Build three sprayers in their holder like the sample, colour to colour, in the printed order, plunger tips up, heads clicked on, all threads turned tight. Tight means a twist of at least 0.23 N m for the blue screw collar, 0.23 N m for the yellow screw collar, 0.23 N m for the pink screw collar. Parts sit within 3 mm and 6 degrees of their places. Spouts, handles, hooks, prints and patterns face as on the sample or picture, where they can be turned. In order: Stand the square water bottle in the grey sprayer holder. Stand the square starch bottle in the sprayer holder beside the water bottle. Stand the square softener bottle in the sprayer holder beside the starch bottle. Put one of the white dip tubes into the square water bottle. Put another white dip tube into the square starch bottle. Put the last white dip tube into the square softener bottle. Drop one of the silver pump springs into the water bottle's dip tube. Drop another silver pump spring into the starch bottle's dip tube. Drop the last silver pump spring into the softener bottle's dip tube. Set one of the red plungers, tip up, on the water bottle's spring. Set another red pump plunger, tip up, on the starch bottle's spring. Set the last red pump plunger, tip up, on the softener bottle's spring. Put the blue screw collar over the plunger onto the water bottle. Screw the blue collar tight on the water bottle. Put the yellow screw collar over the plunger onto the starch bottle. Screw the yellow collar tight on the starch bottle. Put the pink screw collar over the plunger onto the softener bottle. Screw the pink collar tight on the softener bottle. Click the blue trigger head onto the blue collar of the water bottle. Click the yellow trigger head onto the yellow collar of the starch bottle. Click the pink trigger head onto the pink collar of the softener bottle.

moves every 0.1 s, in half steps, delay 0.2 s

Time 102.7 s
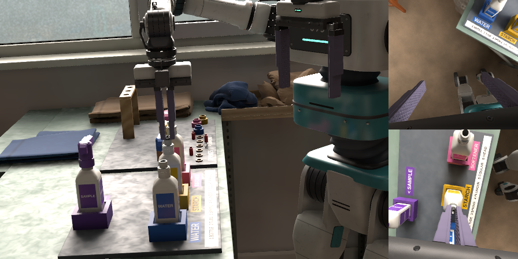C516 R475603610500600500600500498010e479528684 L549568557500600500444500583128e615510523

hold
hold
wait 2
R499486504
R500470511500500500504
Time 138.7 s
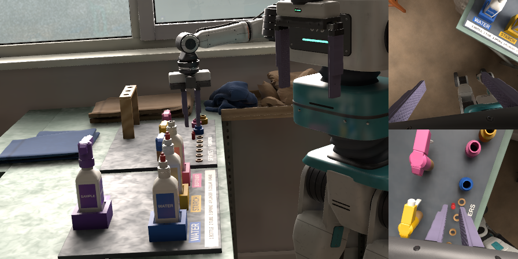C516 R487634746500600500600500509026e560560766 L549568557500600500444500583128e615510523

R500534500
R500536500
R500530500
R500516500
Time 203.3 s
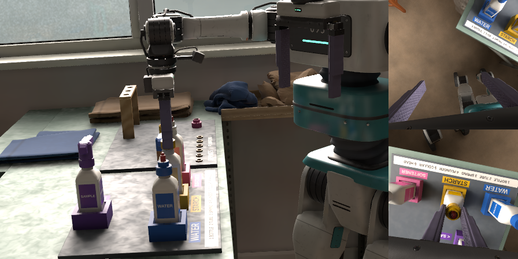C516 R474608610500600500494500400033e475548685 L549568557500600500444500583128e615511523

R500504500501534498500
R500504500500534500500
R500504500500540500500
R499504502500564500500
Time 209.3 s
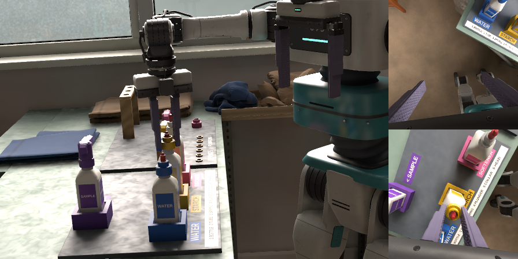C516 R474608610500600500599500515033e475549684 L549568557500600500444500583128e615510523

R500500500502610501500
R500500500502610501500
R499500502500610500500e500498500
R499500502500610500500
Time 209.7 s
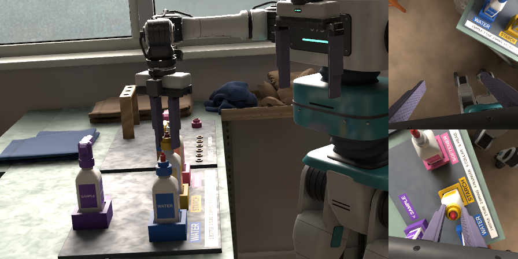C516 R474609610500600500578500437033e475548684 L549568557500600500444500583128e615510523

R500500500500610500500
R500502500500610500500e501494498
R502502501500610500500
R500500500500610500500
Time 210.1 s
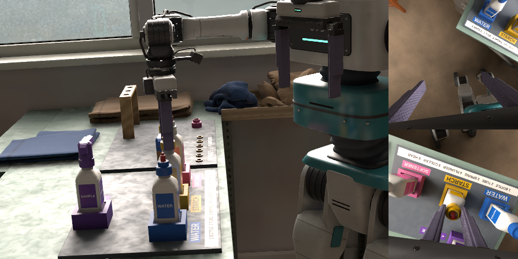C516 R474609610500600500505500400033e475549685 L549568557500600500444500583128e615510523

R500500500501610498500
R500500500500610500500
R502500501500602500500e500496500
R500500500500564500500
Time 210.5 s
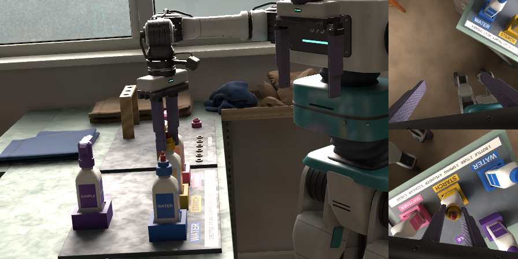C516 R474609610500600500430500429033e475548684 L549568557500600500444500583128e615510523

R500500500
hold
hold
R500500500500496500510
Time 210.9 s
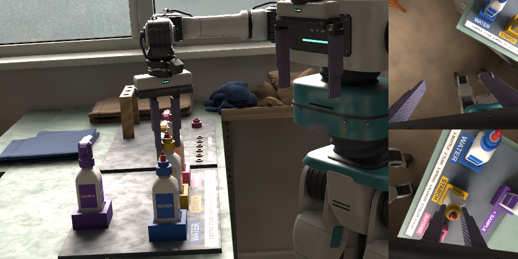C516 R474609610500600500404500471033e475548684 L549568557500600500444500583128e615510523

R500500500500486500500
R500500500500450500500
R500500500501412498500
R500500500501394498500e500500500
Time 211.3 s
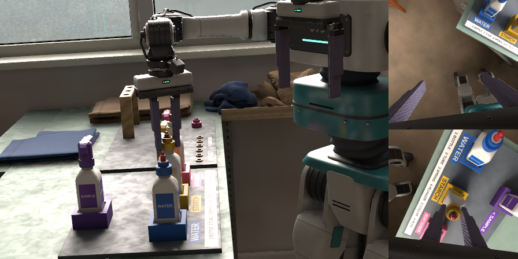C516 R474609610499600500406500466033e475548684 L549568557500600500444500583128e615510523

R500500500498392499500
R500500500500392500500
R500500500500392500500e501496498
R501500498500390500500
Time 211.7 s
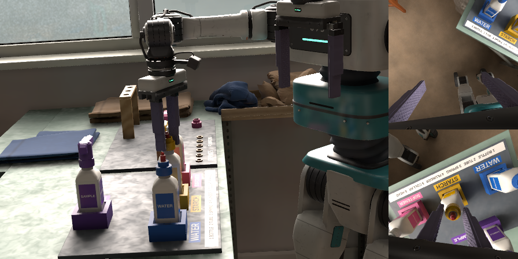C516 R474609610500600500453500412043e475548685 L549568557500600500444500583128e615510523

R500500500500392500500
R502500501500392500500
R500500500500392500500e500500500
R498500499500392500500
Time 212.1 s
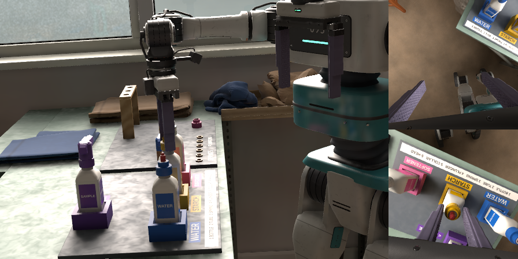C516 R474609610500600500523500403043e475548685 L549568557500600500444500583128e615510523

R500500500500392500500
R500502500500390500500e500500500
R500500500500390500500
R500500500500392500500
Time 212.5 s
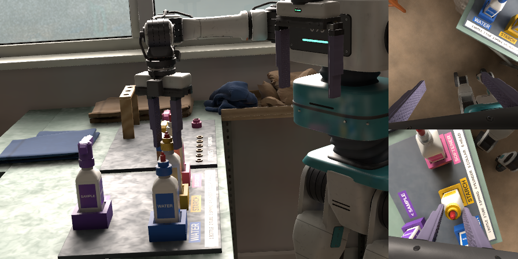C516 R474609610500600500587500451043e475549685 L549568557500600500444500583128e615510523

R500500500500392500500
R500500500499392502500e501494503
R500500500499392502500
R500498500500392500500
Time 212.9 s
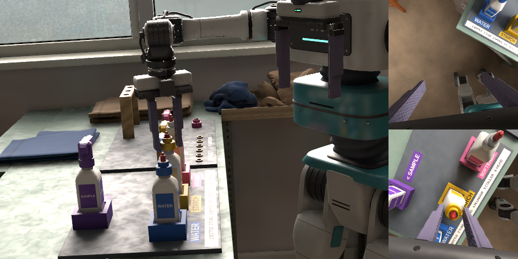C516 R474609610501600500591499540043e475549684 L549568557500600500444500583128e615510523

R500500500500392500500
R500500500500392500500
R500500500500392500500e501496503
R500500500500390500500
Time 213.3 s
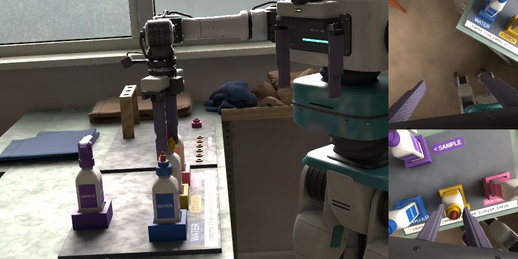C516 R474609610500600500533500595043e475549684 L549568557500600500444500583128e615510523

R500500500500390500500
R500500500500392500500
R500500500500392500500e501496498
R500500500500392500500
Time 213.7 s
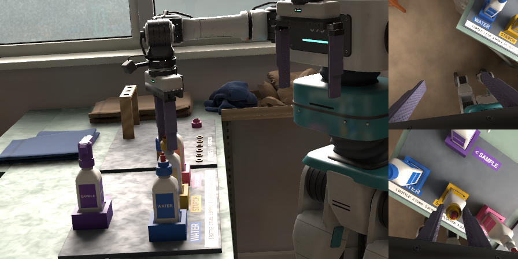C516 R474609610500600500452500588043e475549684 L549568557500600500444500583128e615510523

R500500500500398500486
R500500500500434500500
R500500500500480500500
R500500500500538500500
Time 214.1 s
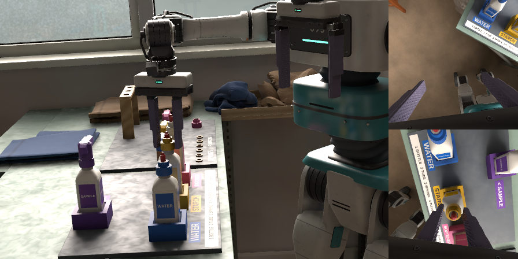C516 R474609610500600500404500527043e475549684 L549568557500600500444500583128e615510523

R500500500500586500500e501496504
R500500500500606500500
R500500500500610500500
R500500500500610500495
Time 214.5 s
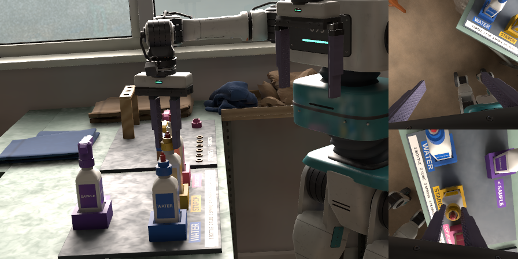C516 R474609610500600500412500547033e475549684 L549568557500600500444500583128e615510523

R500500500500610500500e500498500
R500500500500610500500
R500502500500610500500
R500502500500610500500e500496500 Le499500502
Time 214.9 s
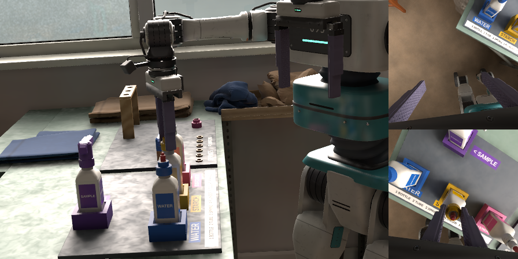C516 R474609610500600500475500597033e475549684 L549568557500600500444500583128e615510523

R500500500500610500500
R500502500500610500500
R500502500500610500500
R500502500500610500500e501494498
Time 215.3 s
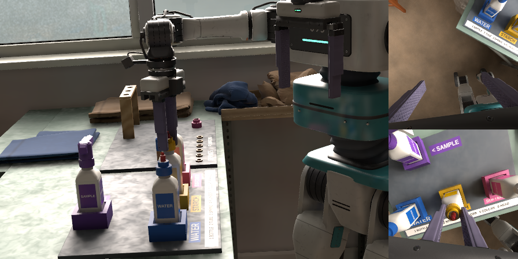C516 R474609610500600500555500583033e475549685 L549568557500600500444500583128e615510523

R500502500500610500500
R500502500500610500500
R500502500500610500500
R500502500500610500500
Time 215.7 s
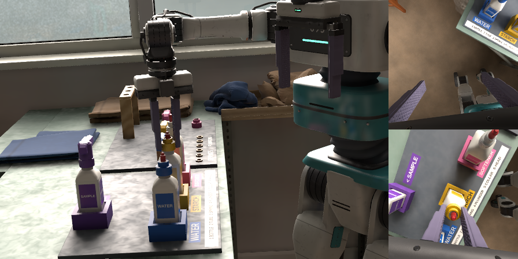C516 R474609610500600500599500515033e475548685 L549568557500600500444500583128e615510523

R500502500500610500500e500498500
R500502500500610500500
R500502500500610500500
R500502500500610500500e501498503
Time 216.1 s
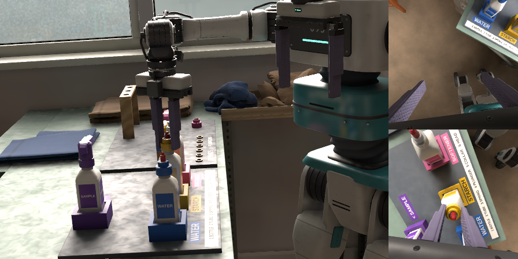C516 R474609610500600500578500437033e475549685 L549568557500600500444500583128e615510523

R500500500500610500500
R498500499500610500500
R498502499500610500500e500498500
R500502500500610500500
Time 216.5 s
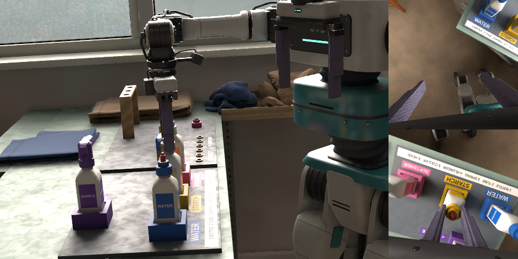C516 R474609610500600500505500400033e475549685 L549568557500600500444500583128e615510523

R500502500500610500500
R500502500500610500500e499498502 Le499500502
R500502500500602500500
R500500500500564500500
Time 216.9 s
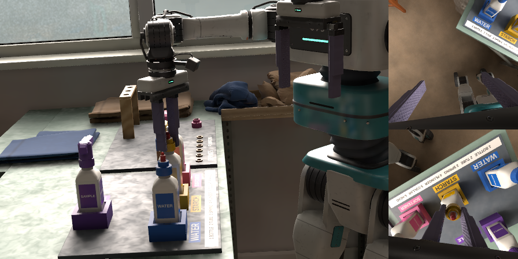C516 R474609610500600500437500422033e475549684 L549568557500600500444500583128e615510523

hold
hold
R500500500500500500500
hold
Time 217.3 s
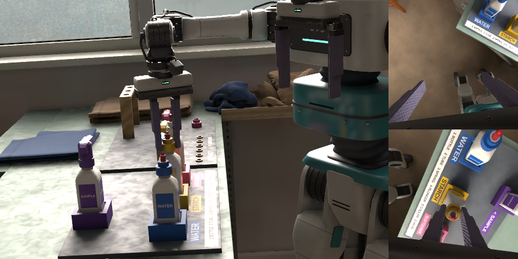C516 R474609610500600500404500471033e475548684 L549568557500600500444500583128e616510523

R500500500500500500510
R500500500500496500500
R500500500500486500500
R500500500500450500500
R500500500500412500500
R500500500500396500500e500496500
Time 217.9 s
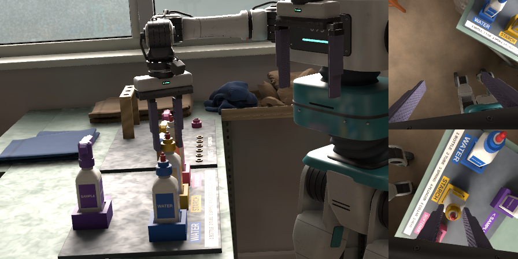C516 R474609610500600500408500462043e475548684 L549568557500600500444500583128e616510523

R500500500500394500500 Le499506497
R500500500500394500500
R500500500500392500500e500502500
R500498500500392500500
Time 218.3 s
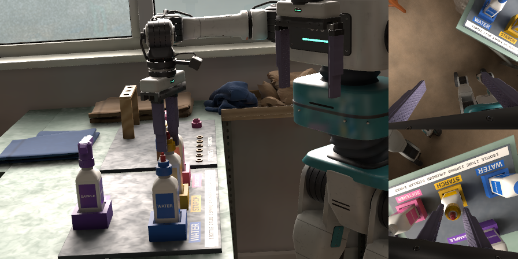C516 R474609610500600500452500412043e475548685 L549568557500600500444500583128e615510523

R499500502500394500500
R500502500500394500500e501498498
R500500500500392500500
R500498500500392500500
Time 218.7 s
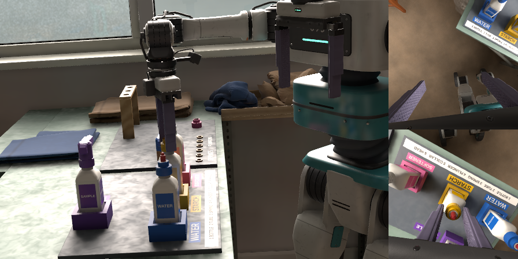C516 R474609610500600500540500408043e475549685 L549568557500600500444500583128e615510523

R500500500500394500500
R500502500502394501500e501496498
R500500500500394500500
R500498500500392500500
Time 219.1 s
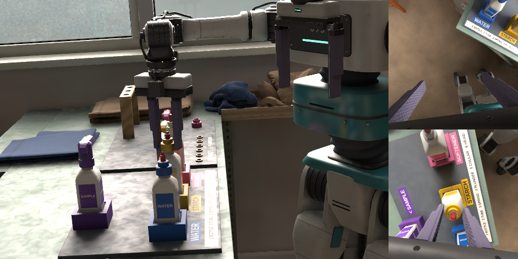C516 R474609610500600500594500466043e475549685 L549568557500600500444500583128e615510523

R500500500500392500500
R500502500500394500500e501496498
R500500500500394500500
R500498500499394502500
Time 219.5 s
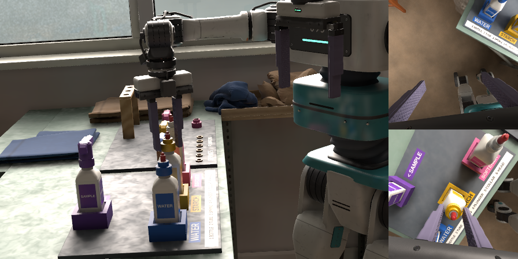C516 R474609610500600500589500545043e475549684 L549568557500600500444500583128e615510523

R500500500500392500500
R500502500500392500500
R500500500500394500500e501496504
R500500500500394500500
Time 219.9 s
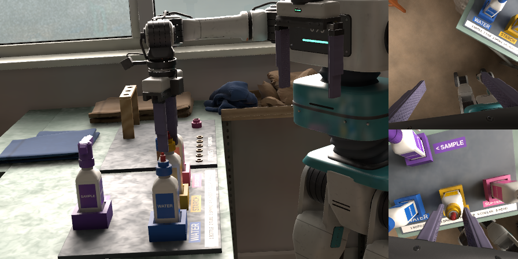C516 R474609610500600500528500596043e475549684 L549568557500600500444500583128e615510523

R500500500500400500483
R500500500500434500500
R500498500500472500500
R500500500500492500500
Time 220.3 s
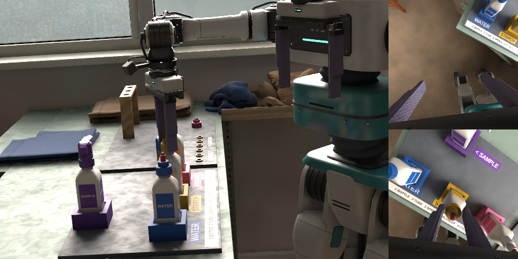C516 R474609610500600500455500589039e475549684 L549568557500600500444500583128e615510523

hold
R500500500500500500492
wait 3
R500500500500544500500
R500500500500588500500e499496502
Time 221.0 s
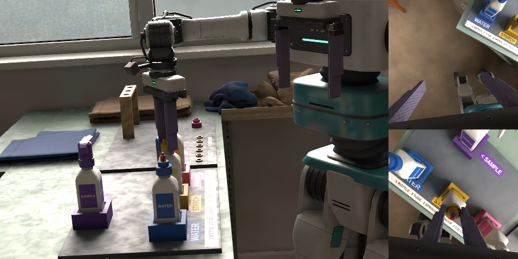C516 R474609610500600500449500586033e475549684 L549568557500600500444500583128e615510523

R500500500500602500500
R500500500500602500500
R500500500500602500500e500498500 Le499500502
R500500500500602500500
